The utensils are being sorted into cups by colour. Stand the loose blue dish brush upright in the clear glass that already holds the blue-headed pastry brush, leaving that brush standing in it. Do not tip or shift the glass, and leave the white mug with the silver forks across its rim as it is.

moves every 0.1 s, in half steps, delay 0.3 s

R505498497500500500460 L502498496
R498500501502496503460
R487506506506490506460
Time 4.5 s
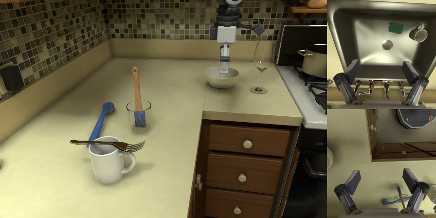C528 R548567441500600500480500402096e624493452 L442563270500600500480500402096e510470256

R473512510509484511460
R462516511513478513476
R452518513515472517500
R446518515515468517500
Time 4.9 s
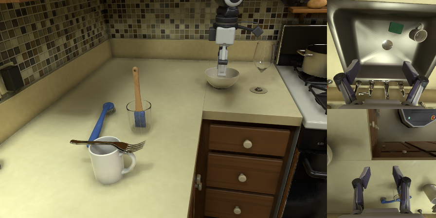C528 R546568442498600502484502401048e622491452 L443563270500600500480500402096e510470256

R444518516515466517500
R443518514515466517500
R443520514514466519500
R441520511513466518500
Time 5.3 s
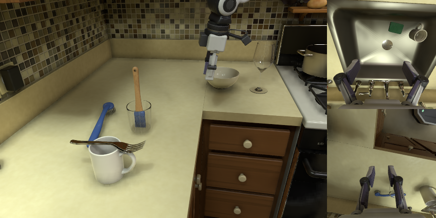C528 R535572445487599510503510401032e613481449 L442563270500600500480500402096e510470256

R439518512515466517500
R438516510515466517500
R438516510515464517500
R436516511514464515500
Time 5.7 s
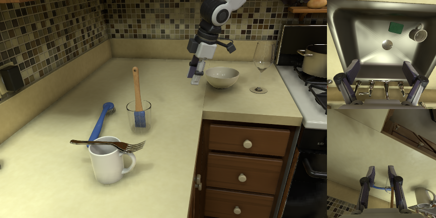C528 R523577448473595514524521405032e601476445 L443563270500600500480500402096e511470256

R437516508512464516500
R437514508512464516500
R437514508512464516500
R436512507514464515500
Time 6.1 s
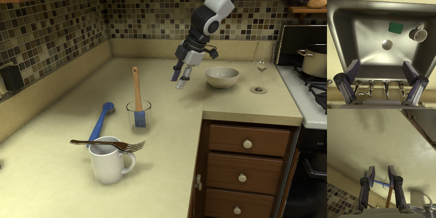C528 R510581450461591515544533416032e588474441 L442563270500600500480500402096e511470256

R438512505514466515500
R435510505514464515500
R438508505513464513500
R438508503513464513500
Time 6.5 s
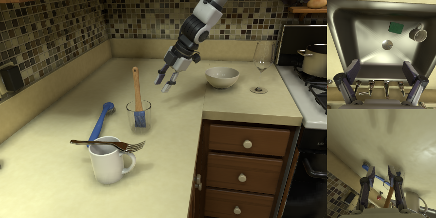C528 R497585452449585511559544432032e576477437 L442563270500600500480500402096e511470256

R440508502513464513500
R440506502513464513500
R441504499513464513500
R441506496513464513500
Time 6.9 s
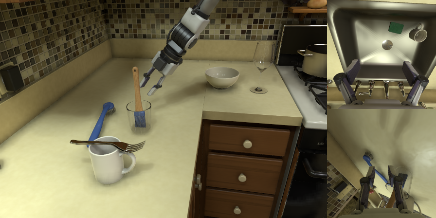C528 R484588453440580505569554452032e566482433 L442563270500600500480500402096e511470256

R445506494513466513500
R446506493513466513500
R452506490512470512500
R455508488510472508500
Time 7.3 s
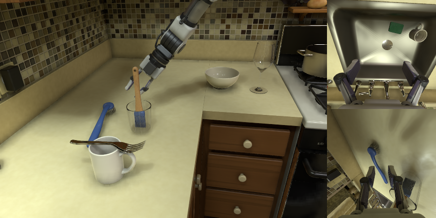C528 R472590453434575495574563476032e557489429 L442563270500600500480500402096e511470256

R460512485507478507500
R465516484506484506500
R476512487503492505500
R490504492502496503500
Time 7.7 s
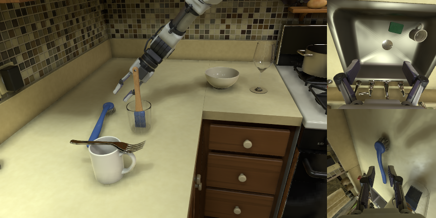C528 R462592451432572486573569496032e549499425 L442563270500600500480500402096e511470256

hold
R503496498
hold
hold
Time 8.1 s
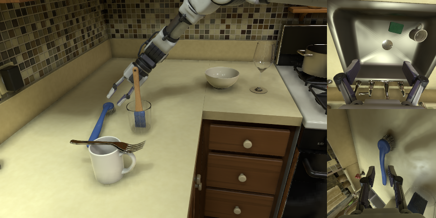C528 R457595449431570483571570501032e546506422 L442563270500600500480500402096e511470256

hold
hold
R506494494
hold
R506494494
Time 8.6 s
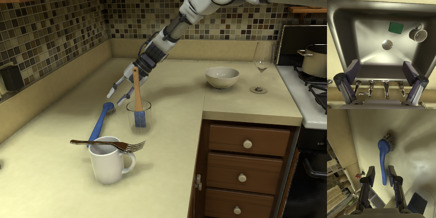C528 R457595449431570483571570501032e546506422 L442563270500600500480500402096e511470256

hold
hold
hold
R491510494
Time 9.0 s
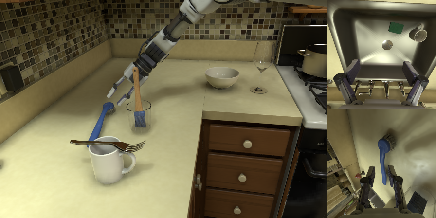C528 R457594449431570483571571501032e546505422 L442563270500600500480500402096e511470256

R479522492
R467534488500502500500
R462538488 L502500499
R465536489
R472530489
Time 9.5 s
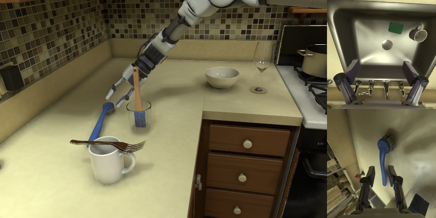C528 R456596449431570483571570501032e544509421 L443563270500600500480500402096e511470256

R479520489
R488514491
R494506494
hold
